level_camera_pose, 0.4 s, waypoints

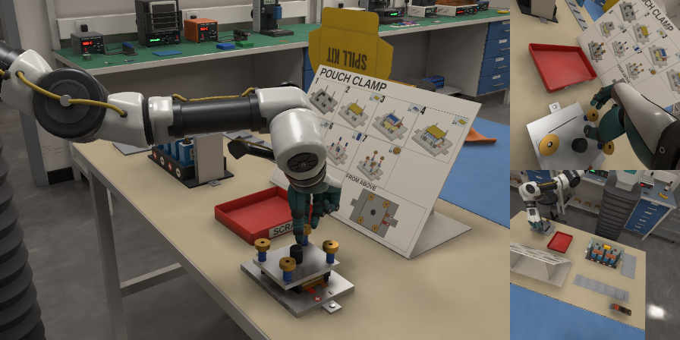R 82 443 773, 0 100 0, 36 0 93, 42, tips 15 18 124, 24 75 125, 6 75 125, -10 40 66, -21 39 60. Base. Camera 514, 0 40 92, 100 1 0
R521611443500600500536500593042t500500500i500500500m500500500r500500500l500500500 B500500500

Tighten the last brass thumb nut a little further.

R521611443500600500536500593030t500506500i500494500m500492500r500500499
